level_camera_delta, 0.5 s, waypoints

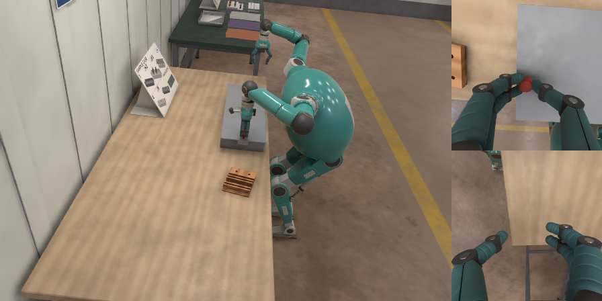R 302 923 2292, 0 100 0, -100 0 5, 60, tips 0 -39 145, 12 38 146, -12 38 146. L 168 972 1508, 0 100 -1, 5 1 100, 10, tips 0 15 145, 12 -12 146, -12 -13 146. Base. Camera 1087, 5 58 81, 100 -8 0

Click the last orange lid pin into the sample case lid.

R500500500500500501502t500499500i500500500m500500500 L500511500500500501490t500481491i500513494m500516493 B500500500
